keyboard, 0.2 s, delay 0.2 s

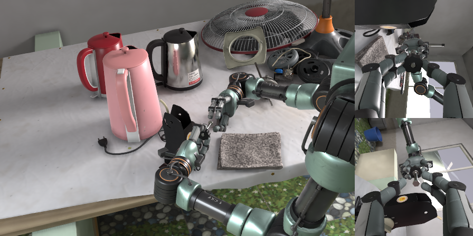R 39 836 1126, -40 -7 -91, -6 -99 10, 27, tips 0 -22 145, 12 22 147, -12 21 147. L -1 825 1055, 40 7 91, 8 -100 4, 25, tips 0 22 145, 12 -21 146, -12 -20 146. Camera 1004, -5 58 81, 100 9 0

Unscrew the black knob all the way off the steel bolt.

R> a2 s3 L> x15
